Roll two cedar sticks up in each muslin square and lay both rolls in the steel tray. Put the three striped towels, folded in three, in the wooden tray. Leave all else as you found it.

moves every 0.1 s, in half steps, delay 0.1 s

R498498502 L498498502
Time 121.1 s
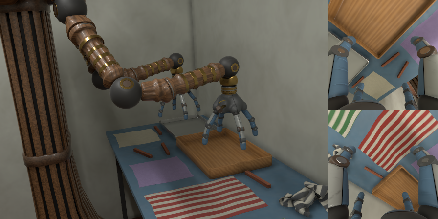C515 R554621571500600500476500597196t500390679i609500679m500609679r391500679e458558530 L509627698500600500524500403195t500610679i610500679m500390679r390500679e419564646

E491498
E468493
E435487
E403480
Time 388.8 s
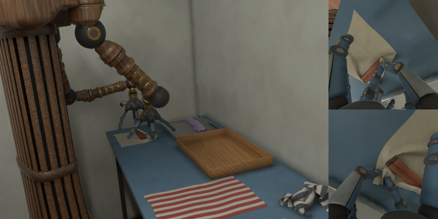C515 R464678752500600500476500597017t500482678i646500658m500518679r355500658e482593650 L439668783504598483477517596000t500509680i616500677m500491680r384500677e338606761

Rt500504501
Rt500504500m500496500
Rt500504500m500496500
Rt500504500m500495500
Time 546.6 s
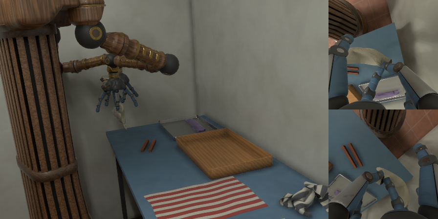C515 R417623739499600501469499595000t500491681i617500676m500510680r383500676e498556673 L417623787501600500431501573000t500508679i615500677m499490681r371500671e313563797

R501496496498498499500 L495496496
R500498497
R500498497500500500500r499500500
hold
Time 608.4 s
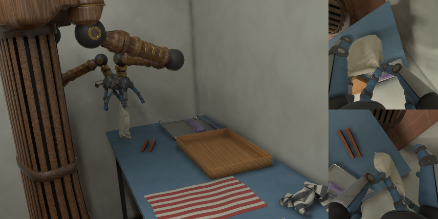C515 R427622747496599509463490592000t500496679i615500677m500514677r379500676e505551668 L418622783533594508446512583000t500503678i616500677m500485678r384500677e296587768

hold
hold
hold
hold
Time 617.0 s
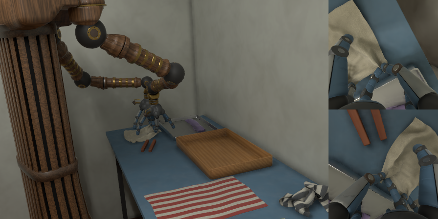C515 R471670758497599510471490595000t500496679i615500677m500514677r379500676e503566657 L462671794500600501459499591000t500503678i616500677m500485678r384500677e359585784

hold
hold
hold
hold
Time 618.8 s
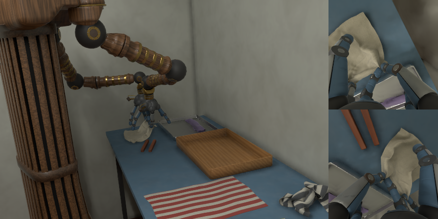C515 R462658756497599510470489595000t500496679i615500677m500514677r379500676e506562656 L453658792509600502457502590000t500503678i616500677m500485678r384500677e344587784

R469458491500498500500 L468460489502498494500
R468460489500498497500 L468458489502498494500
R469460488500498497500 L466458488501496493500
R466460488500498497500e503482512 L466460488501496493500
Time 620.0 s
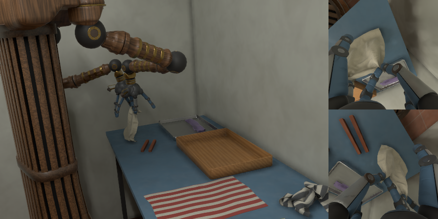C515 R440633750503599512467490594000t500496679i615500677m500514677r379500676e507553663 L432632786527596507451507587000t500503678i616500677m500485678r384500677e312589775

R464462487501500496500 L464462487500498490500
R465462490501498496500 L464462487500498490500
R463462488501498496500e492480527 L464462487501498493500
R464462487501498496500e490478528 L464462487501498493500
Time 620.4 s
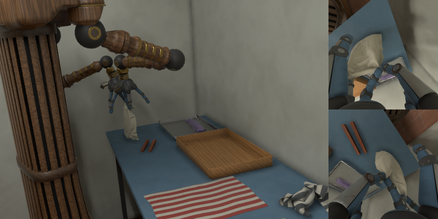C515 R432624748507599513466490593000t500496679i615500677m500514677r379500676e505550668 L424624784534594509450510586000t500503678i616500677m500485678r384500677e301589770

R466464488501498496500e490484525 L464464487502498491500
R470472489501500496500e487492523 L470472489501500493500
R481478492e493492515 L481480492499500494500
R489488494 L492488494
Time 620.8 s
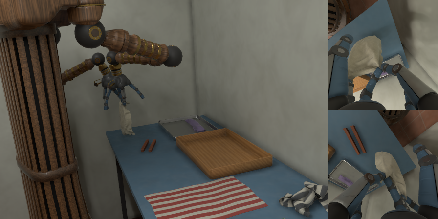C515 R426618746509599514465490593000t500496679i615500677m500514677r379500676e503547673 L418618782539591510450512586000t500503678i616500677m500485678r384500677e292588765

R498496496500498500500 L498496496
hold
hold
hold
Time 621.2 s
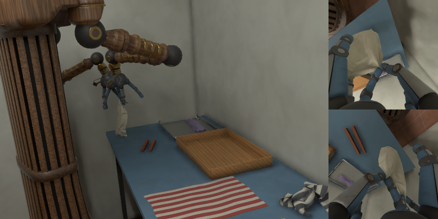C515 R426617746509599514464490593000t500496679i615500677m500514677r379500676e503547673 L417617782539591510450513586000t500503678i616500677m500485678r384500677e292588765

hold
hold
R491490495501500498500 L491488495501500498500
R482480491 L482478491503500497500
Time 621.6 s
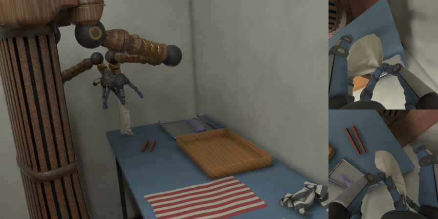C515 R425617746510598514464490593000t500496679i615500677m500514677r379500676e502547674 L417617782540591510450513586000t500503678i616500677m500485678r384500677e291588764

R478476490503500497500 L478476490501500496500
R476476491501500496500 L476476491501500496500
R476476491 L476476491501500496500e466472504
R481478492501500498500 L479480491501500496500e462454516
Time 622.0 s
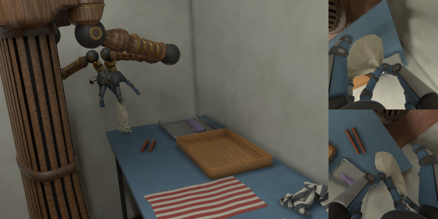C515 R420612744512598515464490593000t500496679i615500677m500514677r379500676e500545678 L412611780543590511450513586000t500503678i616500677m500485678r384500677e284584762

R488486493501500498500 L489488494e477468512
hold
L501498496
hold
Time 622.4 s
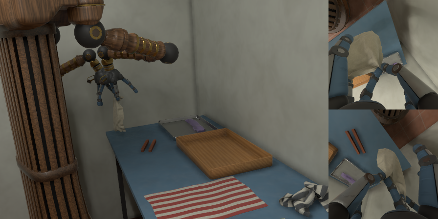C515 R419610744512598516464490593000t500496679i615500677m500514677r379500676e499544679 L410610780544589511450514586000t500503678i616500677m500485678r384500677e281580764

hold
hold
hold
L497498497
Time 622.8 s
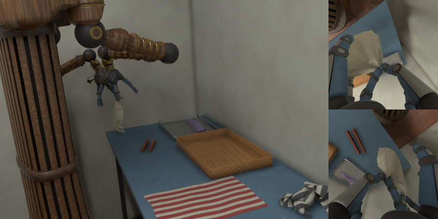C515 R419610744512598516464490593000t500496679i615500677m500514677r379500676e499544679 L410610780544589511450514586000t500503678i616500677m500485678r384500677e281580764

hold
hold
hold
hold
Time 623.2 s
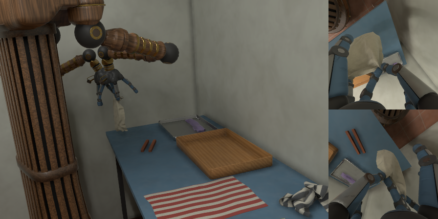C515 R419610744512598516464490593000t500496679i615500677m500514677r379500676e499544679 L410610780544589511450514586000t500503678i616500677m500485678r384500677e281580763

hold
hold
hold
hold
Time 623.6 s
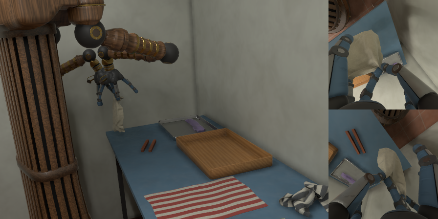C515 R419610744512598516464490593000t500496679i615500677m500514677r379500676e499544679 L410610780544589511450514586000t500503678i616500677m500485678r384500677e281580763

hold
hold
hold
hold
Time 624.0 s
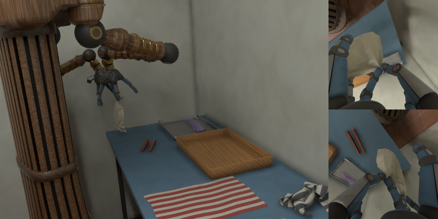C515 R419610744512598516464490593000t500496679i615500677m500514677r379500676e499544679 L410610780544589511450514586000t500503678i616500677m500485678r384500677e281580763

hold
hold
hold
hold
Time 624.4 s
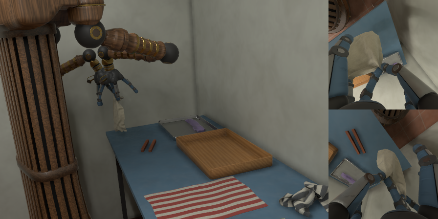C515 R419610744512598516464490593000t500496679i615500677m500514677r379500676e499544679 L410610780544589511450514586000t500503678i616500677m500485678r384500677e281580763

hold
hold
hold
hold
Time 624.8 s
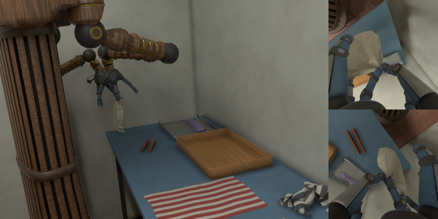C515 R419610744512598516464490593000t500496679i615500677m500514677r379500676e499544679 L410610780544589511450514586000t500503678i616500677m500485678r384500677e281580763

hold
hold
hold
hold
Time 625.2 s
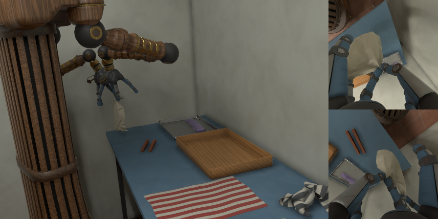C515 R419610744512598516464490593000t500496679i615500677m500514677r379500676e499544679 L410610780544589511450514586000t500503678i616500677m500485678r384500677e281580763

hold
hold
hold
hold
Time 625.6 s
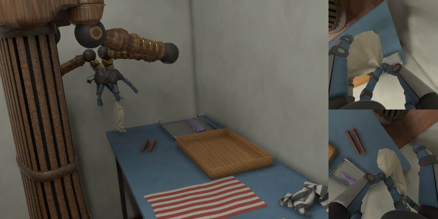C515 R419610744512598516464490593000t500496679i615500677m500514677r379500676e499544679 L410610780544589511450514586000t500503678i616500677m500485678r384500677e281580763

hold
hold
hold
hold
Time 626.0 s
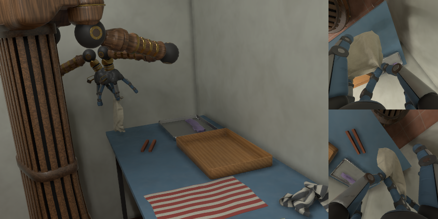C515 R419610744512598516464490593000t500496679i615500677m500514677r379500676e499544679 L410610780544589511450514586000t500503678i616500677m500485678r384500677e281580763

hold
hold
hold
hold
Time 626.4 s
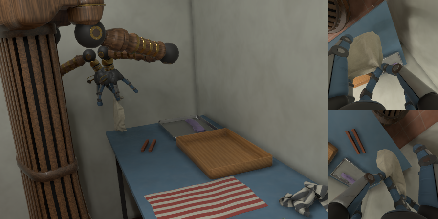C515 R419610744512598516464490593000t500496679i615500677m500514677r379500676e499544679 L410610780544589511450514586000t500503678i616500677m500485678r384500677e281580763

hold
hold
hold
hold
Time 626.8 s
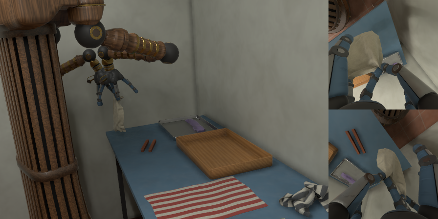C515 R419610744512598516464490593000t500496679i615500677m500514677r379500676e499544679 L410610780544589511450514586000t500503678i616500677m500485678r384500677e281580763

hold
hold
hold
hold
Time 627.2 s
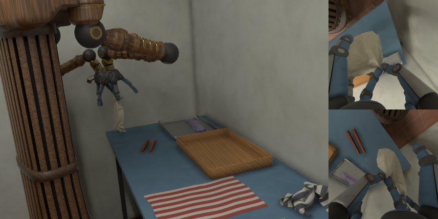C515 R419610744512598516464490593000t500496679i615500677m500514677r379500676e499544679 L410610780544589511450514586000t500503678i616500677m500485678r384500677e281580763

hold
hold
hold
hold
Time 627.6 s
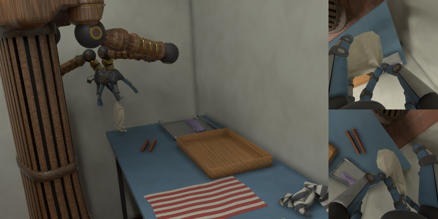C515 R419610744512598516464490593000t500496679i615500677m500514677r379500676e499544679 L410610780544589511450514586000t500503678i616500677m500485678r384500677e281580763

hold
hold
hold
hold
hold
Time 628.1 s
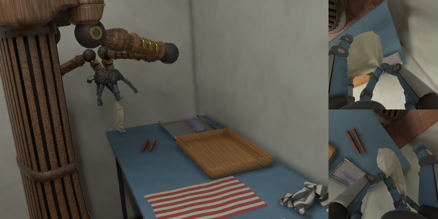C515 R419610744512598516464490593000t500496679i615500677m500514677r379500676e499544679 L410610780544589511450514586000t500503678i616500677m500485678r384500677e281580763

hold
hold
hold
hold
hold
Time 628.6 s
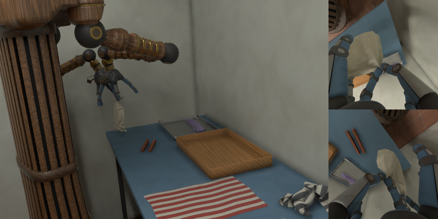C515 R419610744512598516464490593000t500496679i615500677m500514677r379500676e499544679 L410610780544589511450514586000t500503678i616500677m500485678r384500677e281580763

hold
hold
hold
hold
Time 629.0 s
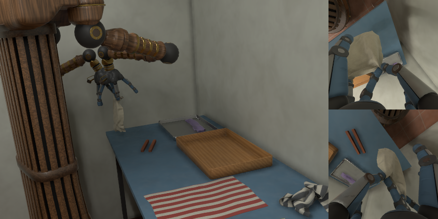C515 R419610744512598516464490593000t500496679i615500677m500514677r379500676e499544679 L410610780544589511450514586000t500503678i616500677m500485678r384500677e281580763

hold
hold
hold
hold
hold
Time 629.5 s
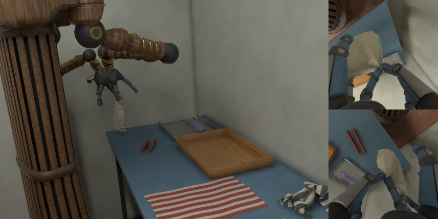C515 R419610744512598516464490593000t500496679i615500677m500514677r379500676e499544679 L410610780544589511450514586000t500503678i616500677m500485678r384500677e281580763

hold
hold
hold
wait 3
R516500503 L517498501
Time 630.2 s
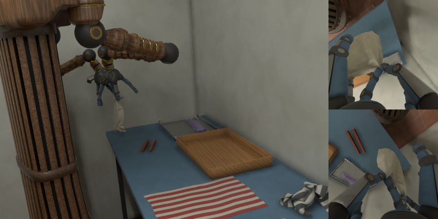C515 R419610744512598516464490593000t500496679i615500677m500514677r379500676e499544679 L410610780544589511450514586000t500503678i616500677m500485678r384500677e281580763

R532502505499500502500 L532500505500502503500
R538502507 L539502506501502506500
R539502508500502503500e519494479 L541502507
R538502507500502503500 L536502506500502503500
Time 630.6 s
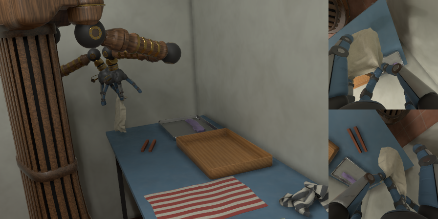C515 R427611746511598515465490593000t500496679i615500677m500514677r379500676e503543674 L418611782542590511451513586000t500503678i616500677m500485678r384500677e290581771

R535500505500500503500 L533500506500502503500
R533500506500500503500 L533500506
R536502506 L536500506502502501500
R538502507499502502500 L536502506502502504500
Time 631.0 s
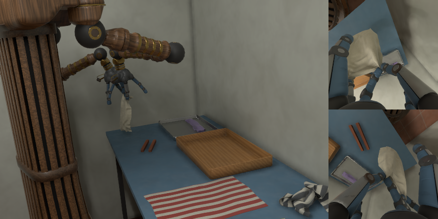C515 R435611748509599514465490593000t500496679i615500677m500514677r379500676e507543669 L426611784540591510452512587000t500503678i616500677m500485678r384500677e299580778

R537500509 L538502507
R536502506500500503500e514494483 L538502507500502503500
R536502506500500503500 L535500508500502503500
R536500506 L536500506502502501500
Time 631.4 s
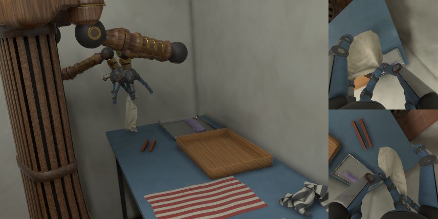C515 R443612750507599513466490593000t500496679i615500677m500514677r379500676e510542665 L434612786537592509453510588000t500503678i616500677m500485678r384500677e309579784

R533500506500502503500 L533500506502502501500
R519500502 L520498501
hold
hold
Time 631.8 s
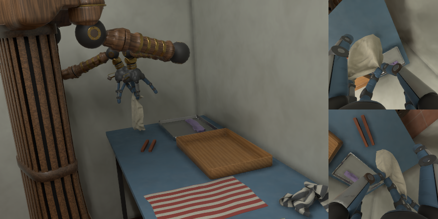C515 R448613752506599513467490594000t500496679i615500677m500514677r379500676e511543663 L439612788536593509454509588000t500503678i616500677m500485678r384500677e314578786

L497498497
hold
hold
R503498497
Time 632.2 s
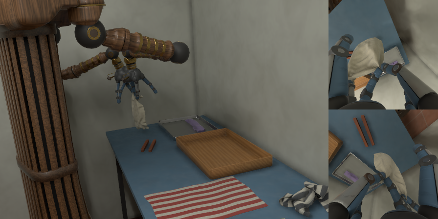C515 R448613752506599513467490594000t500496679i615500677m500514677r379500676e511543663 L439612788537593509454510588000t500503678i616500677m500485678r384500677e314578786

hold
hold
hold
hold
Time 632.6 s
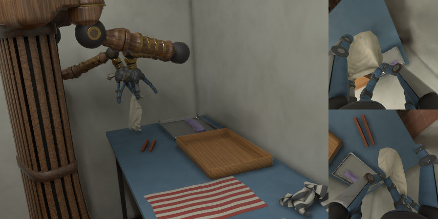C515 R448612752506599513467490594000t500496679i615500677m500514677r379500676e511543663 L439612788537593509454510588000t500503678i616500677m500485678r384500677e314578786

hold
hold
hold
hold
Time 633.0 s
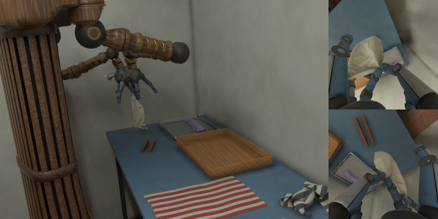C515 R448612752506599513467490594000t500496679i615500677m500514677r379500676e511543663 L439612788537593509454510588000t500503678i616500677m500485678r384500677e314578786

hold
hold
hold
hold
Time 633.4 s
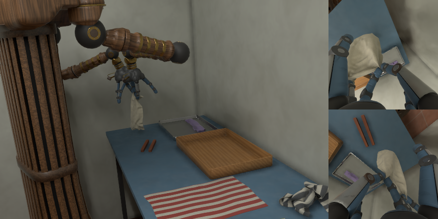C515 R448612752506599513467490594000t500496679i615500677m500514677r379500676e511543663 L439612788537593509454510588000t500503678i616500677m500485678r384500677e314578786

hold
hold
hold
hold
